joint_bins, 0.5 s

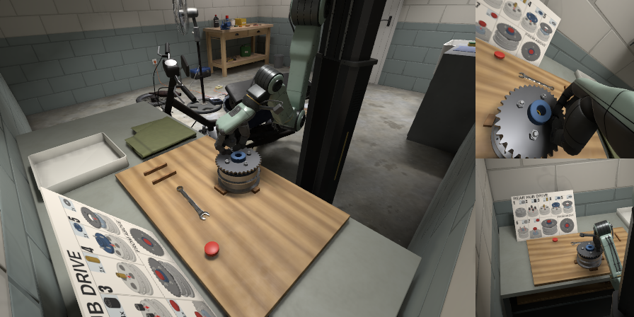R joints -36 1 137 -23 -103 24, 459 196 110, 6 0 -100, 100 -2 6, 0, tips 16 42 129, 25 69 131, 8 54 76, -13 52 68. Torso joints 594. Base. Camera 668 815 534, -29 -77 -56, -93 36 -2

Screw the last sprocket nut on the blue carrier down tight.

127 128 128 127 128 128 10 124 117 132 127 139 132 128 128 128 128 128 128 128 128 128 128
